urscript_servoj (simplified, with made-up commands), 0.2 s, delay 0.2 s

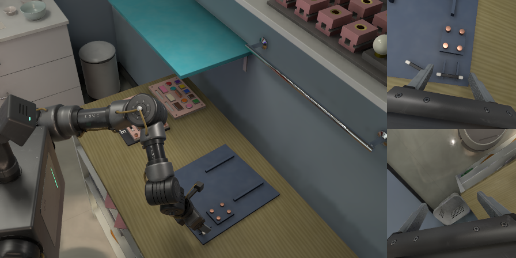R joints -17 134 21 114 -68 37 136, 416 -451 257, 0 0 -100, 0 100 0, 110. L joints 109 -10 -121 93 -73 -6 37, 563 27 56, 43 20 -88, 42 -91 0, 79. Torso joints 620. Base. Camera 421 -803 1289, 10 71 -69, 99 -14 0
right: servoj([-0.3022, 2.3454, 0.3733, 1.9853, -1.1935, 0.6430, 2.3817])
right: rq_move(0)
left: servoj([1.8953, -0.1768, -2.1076, 1.6221, -1.2663, -0.1105, 0.6379])
left: rq_move(73)
set_torso([0.620])
set_base([0.000, 0.000, 0.0000])

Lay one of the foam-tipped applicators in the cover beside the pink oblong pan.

right: servoj([-0.3035, 2.3457, 0.3734, 1.9841, -1.1932, 0.6433, 2.3812])
left: servoj([1.8776, -0.1841, -2.1158, 1.6016, -1.2701, -0.1123, 0.6530])
set_base([0.000, 0.000, -0.0003])
